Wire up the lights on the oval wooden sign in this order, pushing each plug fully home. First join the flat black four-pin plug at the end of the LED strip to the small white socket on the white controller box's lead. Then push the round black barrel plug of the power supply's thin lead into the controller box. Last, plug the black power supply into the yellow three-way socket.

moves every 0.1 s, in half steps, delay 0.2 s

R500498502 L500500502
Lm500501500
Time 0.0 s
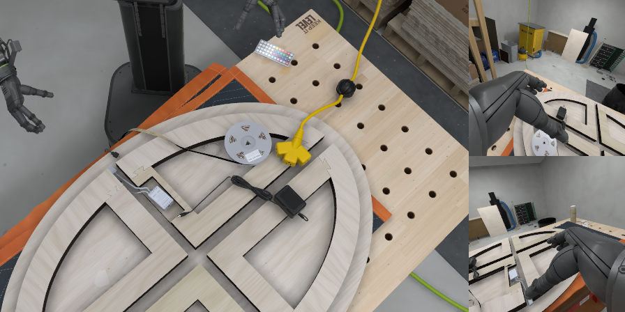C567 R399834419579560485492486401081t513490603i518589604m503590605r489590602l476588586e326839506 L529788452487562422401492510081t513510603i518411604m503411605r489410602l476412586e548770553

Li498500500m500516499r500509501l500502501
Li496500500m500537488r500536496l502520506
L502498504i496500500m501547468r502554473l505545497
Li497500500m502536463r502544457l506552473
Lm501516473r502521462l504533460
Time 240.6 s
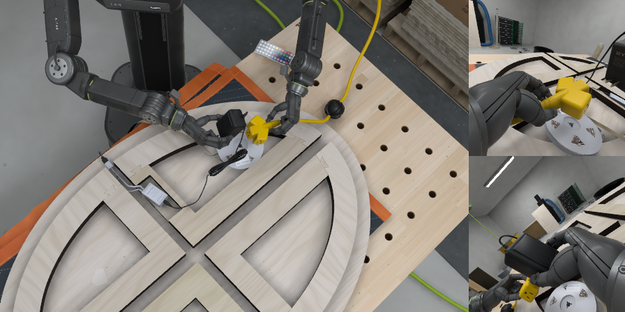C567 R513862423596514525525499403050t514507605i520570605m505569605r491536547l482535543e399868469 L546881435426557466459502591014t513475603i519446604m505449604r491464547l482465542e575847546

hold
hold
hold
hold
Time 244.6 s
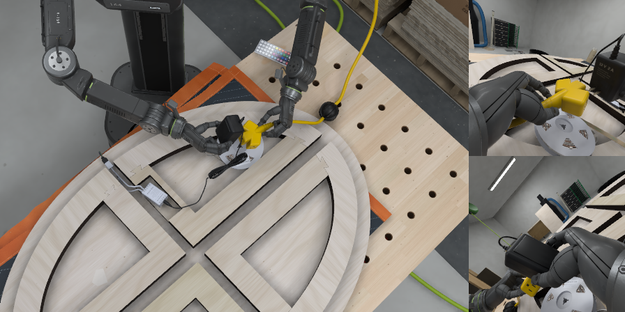C567 R513869422596507528528499404050t512507605i520570605m505570605r491536547l482535543e399856465 L541883433423552465462506592012t516475604i518446605m501453603r491464547l482465542e575848543

hold
hold
hold
hold
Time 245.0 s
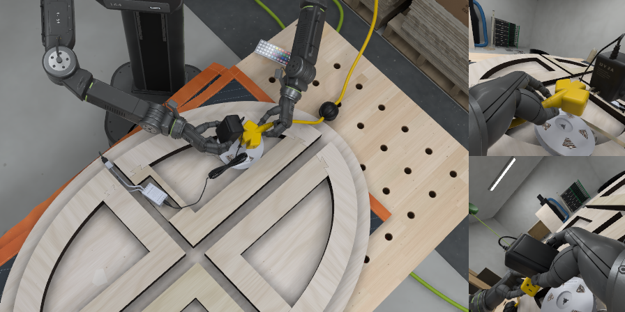C567 R513869422596507528529499404050t512507605i520570605m505570605r491536547l482535543e399856465 L541883433423552464461505592012t516475604i518446605m501453603r491464547l482465542e575848543

hold
hold
hold
hold
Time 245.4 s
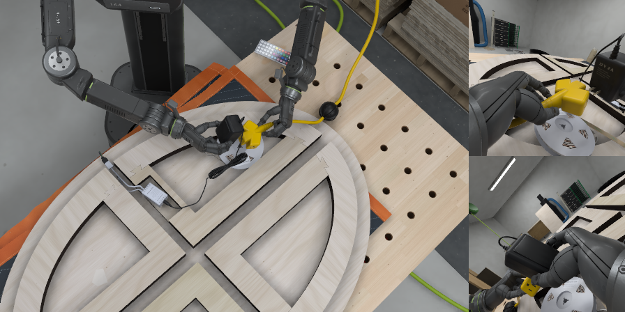C567 R513869422596507528529499404050t512507605i520570605m505570605r491536547l482535543e399856465 L541883433423552464461505592012t516475604i518446605m501453603r491464547l482465542e575848543

R502502500506496498500
R502504492512492499500
R503506486516490499500
R501506484516490499500
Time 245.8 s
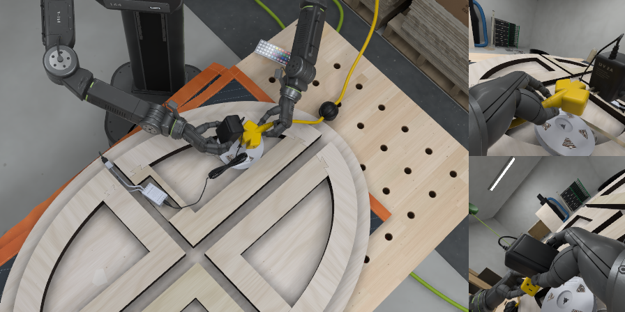C567 R513870422596507529529500404050t512507605i520570605m505570605r491536547l482535543e399854465 L541883433423552464461505592012t516475604i518446605m501453603r491464547l482465542e575848543

R501506484518488499500
R501506484518488499500
R501506484518488499500e548490510
R503506486516490501500e544502510
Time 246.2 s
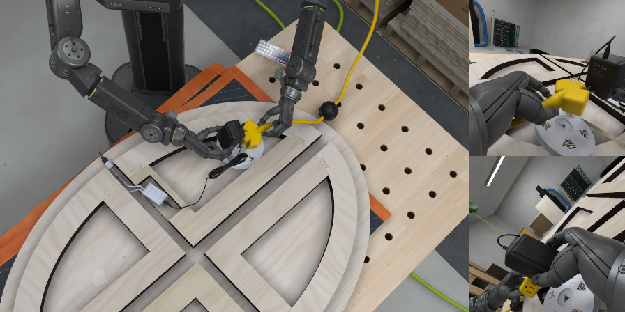C567 R514871419593502536536510407050t512507605i520570605m505570605r491536547l482535543e407844464 L541883433423552464461505592012t517475604i518446605m501453603r491464547l482465542e575848543

R500504492512494501500
hold
R498498502
hold
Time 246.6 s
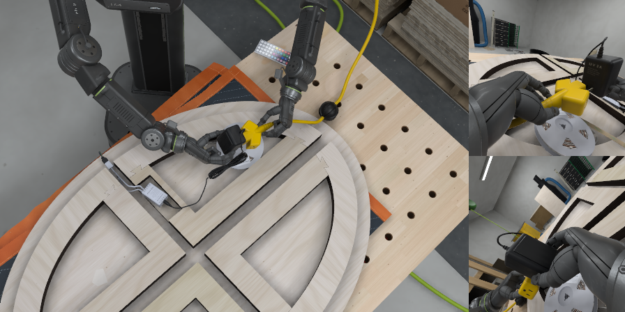C567 R515873416591499541541518411050t512507605i520570605m505570605r491536547l482535543e413842465 L541883433423552464461505592012t517475604i518446605m501453603r491464547l482465542e575848543

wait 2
R502498506
R506500508
R508500510e508512502 Lt500465482
R510502510e506516504
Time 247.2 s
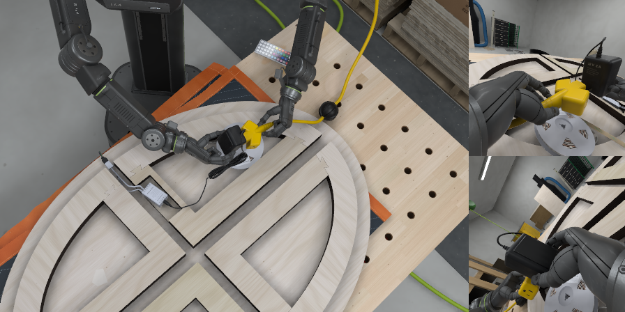C567 R515873416591498541541518411050t512507605i520570605m505570605r491536547l482535543e414842465 L541883433423552464461505592012t517475604i518446605m501453603r491464547l482465542e575848543

R508502510e506518502
R508502510e508516502
R508502510e510514502
R509500512e510512502
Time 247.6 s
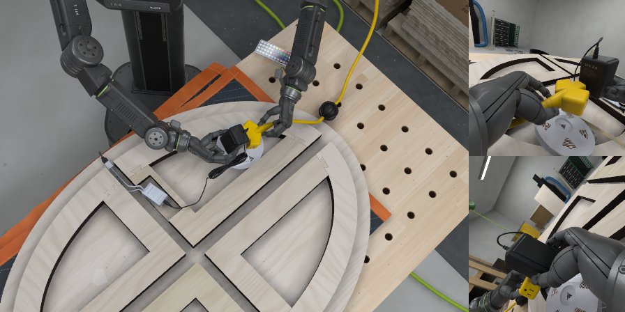C567 R517873417591498541541518411050t512507605i520570605m505570605r491536547l482535543e414844466 L541883433423552464461505592012t516475604i518446605m501453603r491464547l482465542e575848543

R509500512e508510504
R507500512e508512502
R504500508e508510502
L496496502
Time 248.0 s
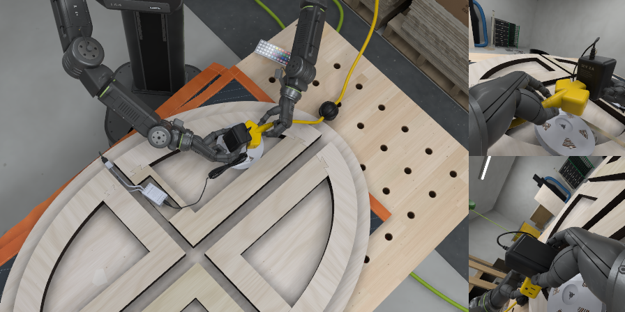C567 R519874419591498541541518411050t513507605i520570605m505570605r491536547l482535543e415846466 L541883433423552464461505592012t516475604i518446605m501453603r491464547l482465542e575848543

R502500506
hold
hold
hold
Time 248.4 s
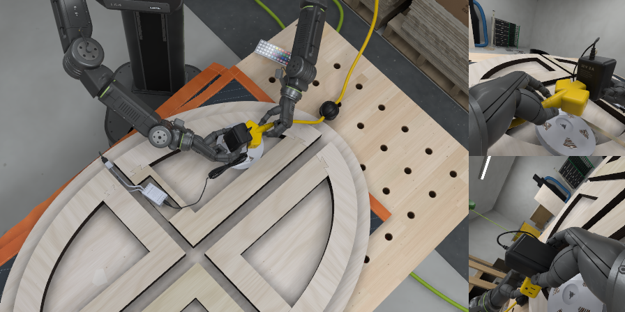C567 R519874419591498541541518411050t513507605i520570605m505570605r491536547l482535543e415847466 L542883433423553464461505592012t516475604i518447605m501453603r491464547l482465542e575848543

R504498508 L492494502
R506500510t502539490m499481496 L490494500
Re510508502 L488494497
R508500510 L486492497
hold
R507500512
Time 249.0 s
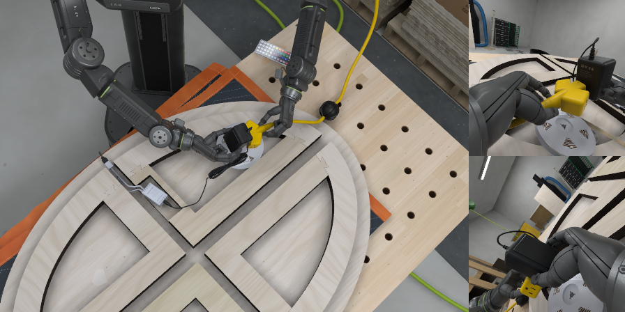C567 R519874419591498541541518410050t513507605i520570605m505570605r491536547l482535543e415847466 L541883433423553464461505592012t515475604i517447605m501453603r491464547l482465542e575848543

hold
hold
hold
R509502512500498500500e514514505 L486494497
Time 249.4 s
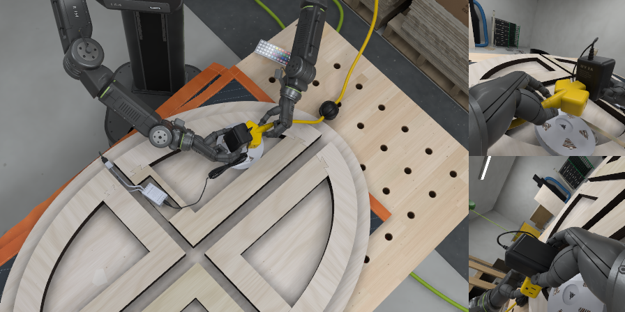C567 R519874419591498541541518410050t513507605i520570605m505570605r491536547l482535543e415848466 L541883432423553464461505592012t515475604i517447605m501453603r491464547l482465542e575848543

R511502515 L484492497
hold
hold
Rt503539489m500480494
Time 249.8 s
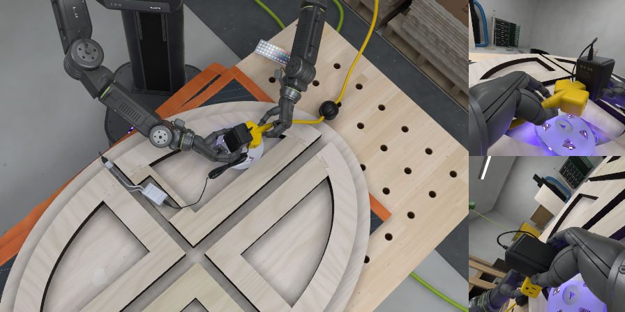C567 R519874419591498541541518411050t513507605i520570605m505570605r491536547l482535543e415849466 L541883432423553464461505592012t514475604i517447605m501453603r491464547l482465542e575848543

hold
hold
R507500512 L488494499
R506500510 L492496500
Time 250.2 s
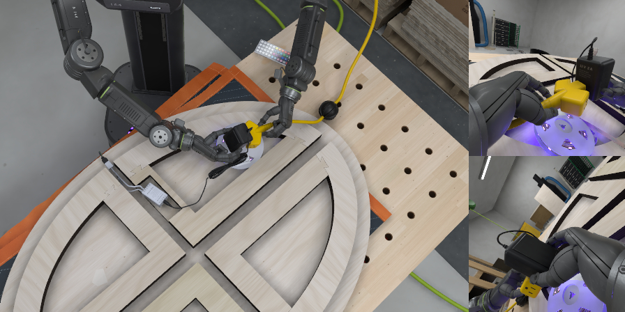C567 R519874419591498541541518411050t515507605i520570605m506569605r491536547l482535543e414849466 L541883432423553464461505592012t514474604i517447605m501453603r491464547l482465542e575848543

R504498508e506508504 L494496502
R500498506 L496496502
R498496506 L498496504
R496496504 L498496504
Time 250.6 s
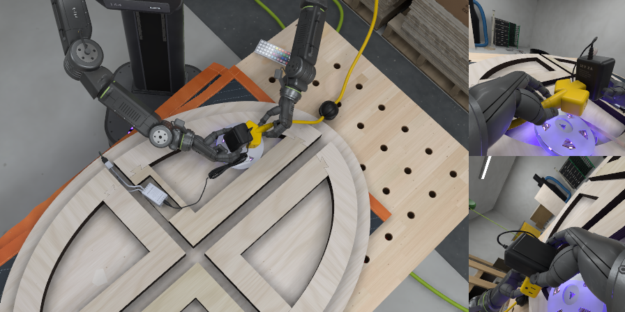C567 R519874419591498541541518411050t515507605i520570605m506569605r491536547l482535543e414849466 L541883432423553465461505592012t515474604i517447605m501453603r491464547l482465542e575848543

hold
hold
hold
R502488500e512500503 L502488498
R506478496e516496505 L506478494
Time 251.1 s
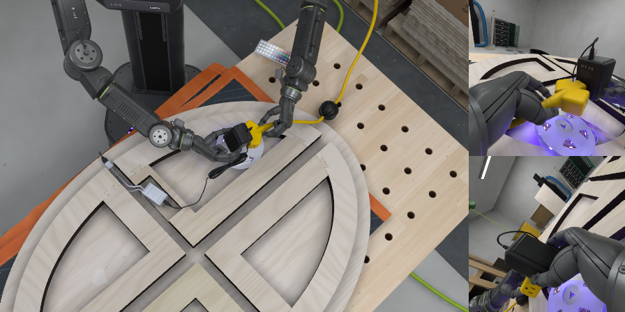C567 R519874419591498542541518411050t514507605i520570605m506569605r491536547l482535543e414850466 L541883433423552464461505592012t516474604i517447605m501453603r491464547l482465542e575848543

R510470494e522492505 L510470492
R510468494t502530494i499485498m499485497e522490505 L510468492
R508476496t501511500i500495500m500495500 L506476494
Rt500499500i500501500m500501500
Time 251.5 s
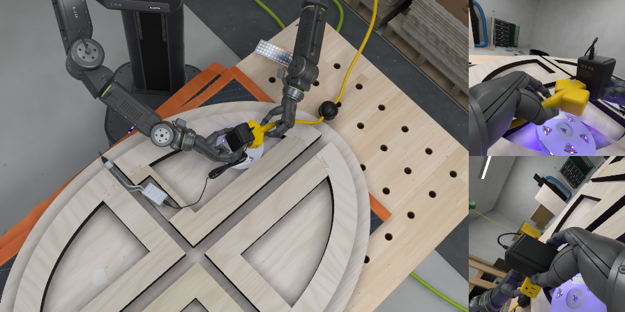C567 R521871418591498542541518411050t513507605i520570605m506569605r491536547l482535543e415849467 L543880431423552465461505592012t516474604i518447605m501453603r491464547l482465542e575848542

Rt500499500i500501500
Rt500499500i500502500m500502500 L496494502
Rt500498500i500502500m500502500
Rt500495499i500506500m500505500r500499501l500500501
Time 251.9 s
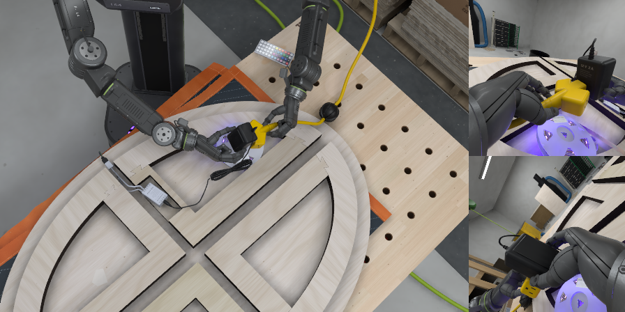C567 R522869417591498542541518411055t513505605i520572605m506571605r491536547l482535543e417848467 L544878430423552465461505592012t516474604i518447605m501453603r491464547l482465542e575847542

Rt500492499i500510500m500510500r500498503
Rt500494500i500508500m500508500r500499505l501498504
Rt499498500i500503500m500503500r500499504l500499503
Ri500498500r500500503l501499505
